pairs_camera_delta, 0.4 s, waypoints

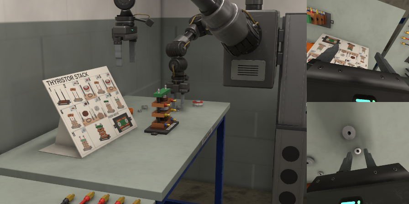R 123 18 1997, 0 98 22, 94 7 -33, 36. L -95 -143 1367, 1 98 22, -32 21 -92, 110. Base. Camera 487, 0 -98 -22

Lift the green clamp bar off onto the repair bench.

R: position x=-7 y=-83 z=-44 | L: position x=+0 y=+0 z=+0 | base forward=+0 left=+0 turn_left=+0.0
